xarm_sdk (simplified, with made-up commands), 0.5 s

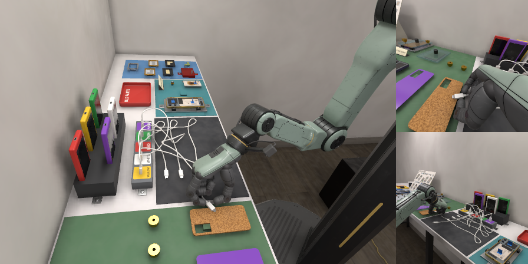R 268 500 9, -29 33 -90, 68 73 5, 7, tips 23 37 129, 23 76 131, 8 52 88, -14 48 79. Base. Camera 107 832 532, 44 -66 -61, -79 -61 9
arm.set_servo_cartesian([268.0, 499.8, 9.2, 176.9, -25.9, 138.2])
arm.set_gripper_position(54)
arm.move_thumb(22.7, 37.4, 128.6)
arm.move_index(23.5, 75.9, 130.7)
arm.move_middle(8.2, 51.9, 88.4)
arm.move_ring(-13.5, 48.1, 78.5)
base.move(0.0, 0.0, 0.0)

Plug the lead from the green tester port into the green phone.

arm.set_servo_cartesian([268.2, 499.6, 4.7, 177.0, -26.0, 138.1])
arm.move_thumb(22.7, 37.5, 128.6)
arm.move_index(23.4, 75.6, 130.7)
arm.move_middle(8.2, 52.9, 89.6)
arm.move_ring(-13.5, 48.2, 79.6)
base.move(-0.2, 0.0, 0.0)
